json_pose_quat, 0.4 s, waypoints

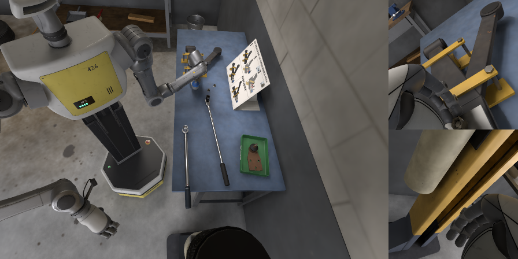R 486 -227 146, 0 0 -100, 99 17 0, 43, tips 14 21 134, 25 81 135, 7 80 136, -11 81 131. L -21 659 95, 2 1 -100, 83 -55 1, 25, tips 15 -30 134, 26 -71 135, 7 -71 135, -11 -44 71. Base. Camera 713 -31 1025, -35 36 -87, 64 77 7
{"right": {"position": [0.486, -0.227, 0.146], "rotation": [0.000, -0.644, -0.765, -0.001], "gripper": 0.043, "thumb": [0.014, 0.021, 0.134], "index": [0.025, 0.081, 0.135], "middle": [0.007, 0.080, 0.136], "ring": [-0.011, 0.081, 0.131]}, "left": {"position": [-0.021, 0.659, 0.095], "rotation": [0.001, 0.880, 0.474, 0.010], "gripper": 0.025, "thumb": [0.015, -0.030, 0.134], "index": [0.026, -0.071, 0.135], "middle": [0.007, -0.071, 0.135], "ring": [-0.011, -0.044, 0.071]}, "base": [0.000, 0.000, 0.000]}

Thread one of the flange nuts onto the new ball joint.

{"right": {"position": [0.486, -0.225, 0.146], "rotation": [0.001, -0.644, -0.765, -0.002], "thumb": [0.014, 0.020, 0.135], "middle": [0.007, 0.081, 0.136]}, "left": {"position": [-0.019, 0.661, 0.093], "rotation": [0.001, 0.702, 0.712, 0.000], "gripper": 0.012}}
